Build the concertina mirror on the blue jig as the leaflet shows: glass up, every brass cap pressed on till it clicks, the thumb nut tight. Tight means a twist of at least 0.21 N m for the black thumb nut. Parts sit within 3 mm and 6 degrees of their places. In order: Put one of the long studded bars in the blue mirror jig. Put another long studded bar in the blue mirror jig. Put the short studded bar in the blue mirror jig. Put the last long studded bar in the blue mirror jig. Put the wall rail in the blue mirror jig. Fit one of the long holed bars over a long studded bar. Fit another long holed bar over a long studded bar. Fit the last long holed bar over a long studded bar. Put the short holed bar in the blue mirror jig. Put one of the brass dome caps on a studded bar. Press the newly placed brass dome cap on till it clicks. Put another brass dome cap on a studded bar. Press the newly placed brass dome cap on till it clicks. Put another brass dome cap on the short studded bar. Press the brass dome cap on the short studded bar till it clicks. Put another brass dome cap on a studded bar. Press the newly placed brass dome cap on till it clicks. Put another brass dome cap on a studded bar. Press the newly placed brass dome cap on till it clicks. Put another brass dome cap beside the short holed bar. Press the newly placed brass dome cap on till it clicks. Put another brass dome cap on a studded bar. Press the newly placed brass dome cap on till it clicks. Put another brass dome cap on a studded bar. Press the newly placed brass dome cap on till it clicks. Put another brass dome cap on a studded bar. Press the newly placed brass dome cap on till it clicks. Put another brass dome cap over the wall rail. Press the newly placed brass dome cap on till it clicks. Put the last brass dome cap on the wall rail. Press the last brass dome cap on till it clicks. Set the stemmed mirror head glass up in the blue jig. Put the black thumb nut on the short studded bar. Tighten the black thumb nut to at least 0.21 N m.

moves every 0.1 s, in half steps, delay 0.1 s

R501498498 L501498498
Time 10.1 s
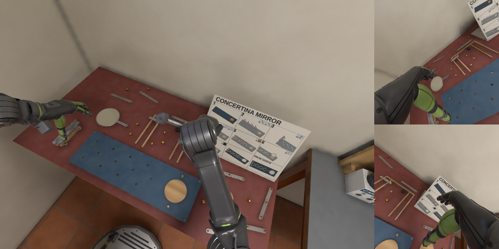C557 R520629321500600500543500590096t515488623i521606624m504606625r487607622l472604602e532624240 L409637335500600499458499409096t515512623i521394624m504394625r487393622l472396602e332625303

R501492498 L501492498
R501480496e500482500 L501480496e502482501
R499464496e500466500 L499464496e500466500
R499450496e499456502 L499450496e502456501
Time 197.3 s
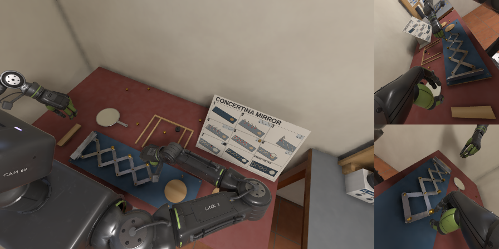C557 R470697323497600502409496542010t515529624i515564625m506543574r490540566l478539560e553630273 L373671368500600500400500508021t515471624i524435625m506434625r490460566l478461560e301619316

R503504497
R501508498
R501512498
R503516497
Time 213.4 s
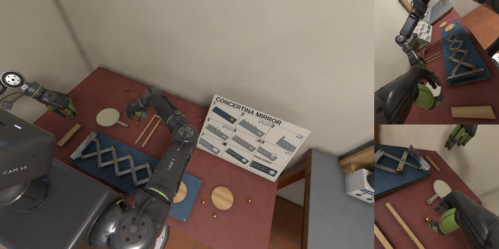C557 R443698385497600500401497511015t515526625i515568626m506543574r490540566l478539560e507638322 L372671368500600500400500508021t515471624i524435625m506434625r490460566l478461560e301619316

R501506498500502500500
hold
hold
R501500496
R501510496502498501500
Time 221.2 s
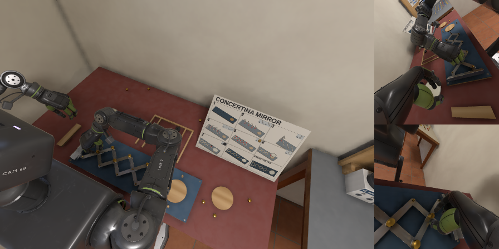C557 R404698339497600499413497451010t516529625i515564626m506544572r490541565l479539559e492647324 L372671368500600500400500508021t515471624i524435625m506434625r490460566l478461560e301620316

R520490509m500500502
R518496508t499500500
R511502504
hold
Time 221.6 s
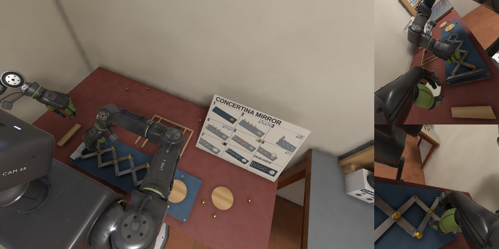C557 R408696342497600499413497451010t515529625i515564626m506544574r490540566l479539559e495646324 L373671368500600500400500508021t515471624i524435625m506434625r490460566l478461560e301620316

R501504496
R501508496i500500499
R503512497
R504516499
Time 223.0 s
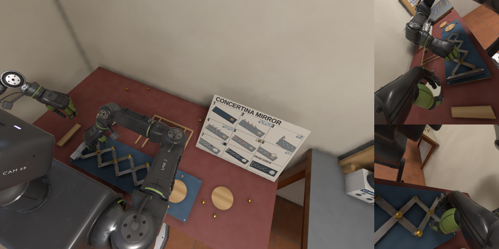C557 R409692341497600499413497451015t515527625i515570626m506544575r490540566l479539559e497645323 L372671368500600500400500508021t515471624i524435625m506434625r490460566l478461560e301620316

R588482454
R597492451
R600498450
R600498450e586494441
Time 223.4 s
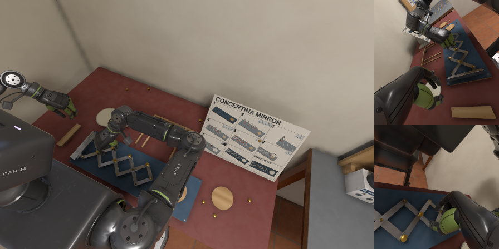C557 R427688332497600500413497451015t515526625i515568625m506544575r490540566l479539559e516642317 L373671368500600500400500508021t515471624i524435625m506434625r490460566l478461560e301620316

R598498449
R600500450
R600500450
R600498450
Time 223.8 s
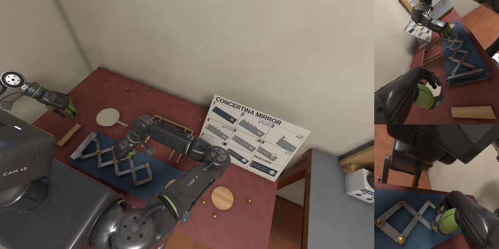C557 R448688322497600500413497451015t515526625i515568625m506544575r490540566l479539559e535642302 L372671368500600500400500508021t515471624i524435625m506434625r490460566l478461560e301619316

R600500450e564482406
R600500450e556474403
R600498450499500497500
R600498450
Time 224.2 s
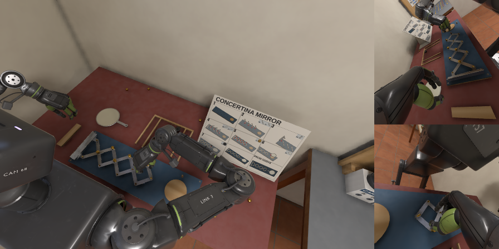C557 R470688312496600500413497451015t515526625i515568625m506544575r490540566l479539559e549638281 L373671368500600500400500508021t515471624i524435625m506434625r490460566l478461560e301619316

R600500450
R599500451
R600500450
R600500450
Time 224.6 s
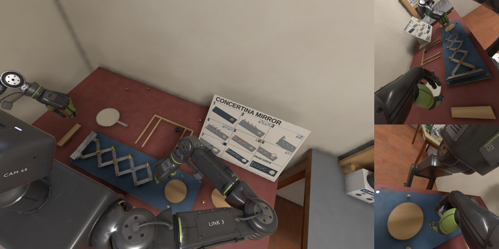C557 R491688301497600499413497451015t515526625i515568625m506544575r490540566l479539559e556634258 L373671368500600500400500508021t515471624i524435625m506434625r490460566l478461560e301619316

R599498451
R599500451
R599504451
R596512455
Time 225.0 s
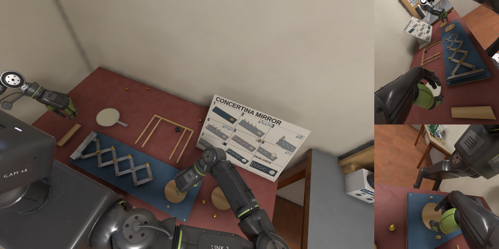C557 R513688291497600500413497451015t515526625i515568625m506544575r490540566l479539559e556628238 L373671368500600500400500508021t515471624i524435625m506434625r490460566l478461560e301619316

R578528463
R553542474
R530546487
R512542496
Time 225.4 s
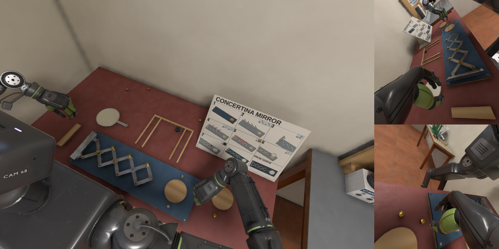C557 R529693283497600499413497451015t515526625i515568625m506544575r490540566l479539559e554625229 L373671368500600500400500508021t515471624i524435625m506434625r490460566l478461560e301619316

R503524499
R500508500
hold
R498498499
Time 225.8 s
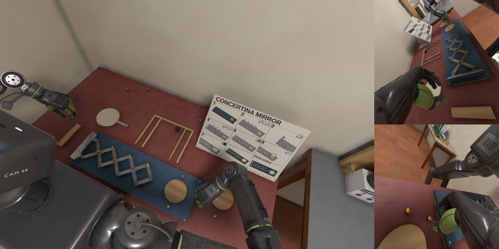C557 R531699282497600499413497451015t515526625i515568625m506544575r490540566l479539559e554627230 L373671368500600500400500508021t515471624i524435625m506434625r490460566l478461560e301619316

R498500499
R499514504
R498528506
R497530503498502499500
R497526501
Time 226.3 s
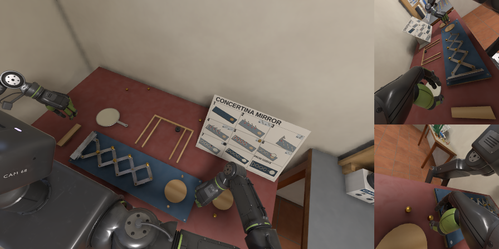C557 R531703283497600499413497451015t515526625i515568625m506544575r490540566l479539559e555628232 L373671368500600500400500508021t515471624i524435625m506434625r490460566l478461560e301619316

R500520500500500500500
R501514498
R501508498
R499506497t500499500
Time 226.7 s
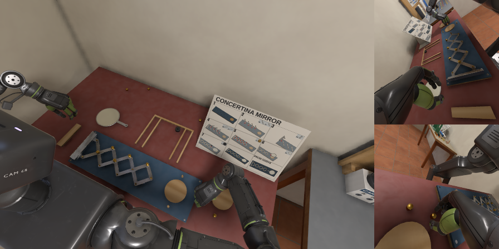C557 R531707283498600498413497452014t515527624i515568625m506544575r490540566l479539559e555629233 L373671368500600500400500508021t515471624i524435625m506434625r490460566l478461560e301619316

R499504497
R501502498t500505500i500495500
R501500498t500505500
Ri500495500
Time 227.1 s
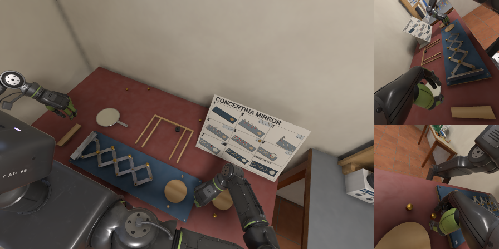C557 R531707283498600499413498452014t515526624i515567625m506544575r490540566l479539559e555629233 L373671368500600500400500508021t515471624i524435625m506434625r490460566l478461560e301619316

Rt500506500i500495500
Rt500505500i500495500
Rt500506500i501495500
Rt500507499i501494500
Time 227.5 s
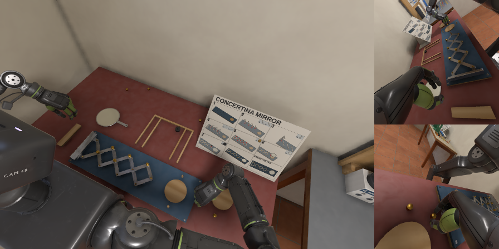C557 R531706283498600499413498452007t515530625i515561626m506544574r490540566l479539559e555629233 L373671368500600500400500508021t515471624i524435625m506434625r490460566l478461560e301619316

Rt500503499i500498499
Rt501507498i501495498m500500499r500500499
R501500498t501510497i501491497m500500497r500500497l501500497
Rt501511497
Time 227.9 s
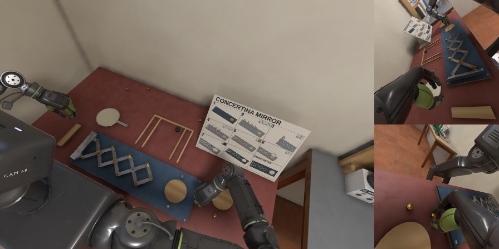C557 R531706283498600499413498452004t515532625i516558625m506544574r490540566l479539559e555629233 L373671368500600500400500508021t515471624i524435625m506434625r490460566l478461560e301619316

Rm500500497r500500497
Rm500500497r500500497l501500497
Rt501508498i501493498m500500497
Rt501506498i501496498m500500497r500500497
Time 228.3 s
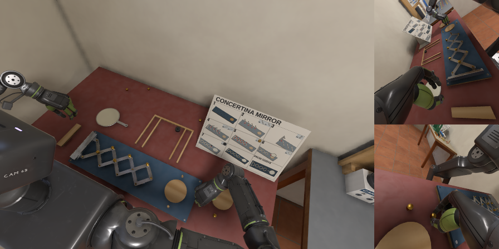C557 R531706283498600498413497452003t515533625i516558626m506544571r490540562l479539556e555629233 L373671368500600500400500508021t515471624i524435625m506434625r490460566l478461560e301619316

R500498500t501505499m500500497r500501498l500501499
R500492500
R500482500m500500499l499501500
R498466499
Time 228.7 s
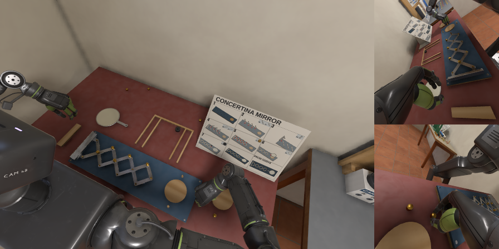C557 R531706283498600498413497451004t515533625i516558625m506544567r490540560l479540554e555629233 L373671368500600500400500508021t515471624i524435625m506434625r490460566l478461560e301619316

R496452499
R482438502500496500500i500496499m500500501r500501501
R466432507500494500500
R438446515500492500500
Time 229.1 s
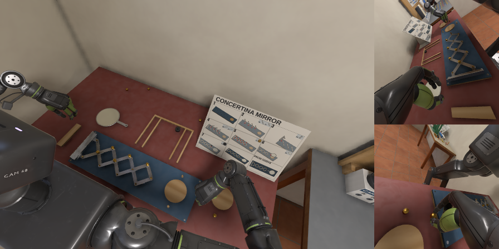C557 R529696283498600498413497451004t515533625i516558625m506544567r490541559l478540554e555627231 L373671368500600500400500508021t515471624i524435625m506434625r490460566l478461560e301619316

R417466520500490500500
R406484523499488502500
R403494524499488502500
R401498523500490500500e506528576
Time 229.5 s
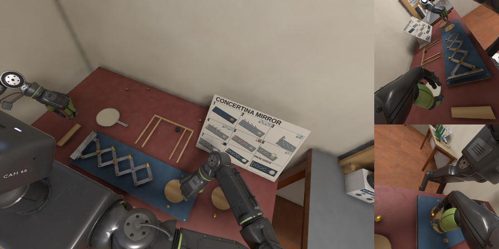C557 R513688287498600498417497444004t515533625i516559625m506544568r490542560l478540554e556629237 L373671368500600500400500508021t515471624i524435625m506434625r490460566l478461560e301619316

R401498523500490500500e502526585
R404498522499490502500t501506498i501493498m500500499
R402498521501490503500t500507498r500500499
R401498523501488503500t500508498i501492498m500500498r499500498l501501499
